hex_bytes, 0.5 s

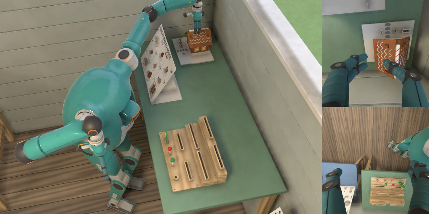R -272 1204 736, -1 100 0, -30 0 95, 126, tips 0 -84 140, 12 83 141, -12 83 141. L 186 1339 1767, 1 100 -1, -7 1 100, 36, tips 0 27 145, 12 -26 147, -12 -26 146. Base. Camera 2422, -2 76 64, 100 3 0

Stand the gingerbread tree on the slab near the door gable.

8008008008008008000008008008008008008008008008007571FA7BD8527CCB7CB67800800800800800800800800800800800800
